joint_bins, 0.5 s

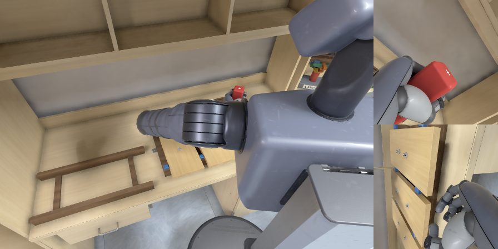R joints 26 38 -117 113 107 61 56, 242 12 855, 32 94 12, 72 -16 -68, 10, tips 18 29 106, 18 65 108, 6 43 74, -10 40 66, -22 39 59. L joints 42 39 -91 121 130 78 6, 502 53 1036, 72 -70 -1, -70 -72 -1, 0, tips 19 -41 119, 22 -58 123, 4 -54 121, -12 -58 121, -28 -71 109. Torso joints 772. Base. Camera -271 243 1624, 69 5 -72, 8 -100 1

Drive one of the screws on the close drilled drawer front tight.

128 128 128 128 128 128 128 27 128 128 128 128 128 128 128 128 128 128 128 128 128 128 128 125 100 125 112 124 134 121 1 128 128 128 128 128 128 128 128 128 128 128 128 128 128 128 128 128 128 128
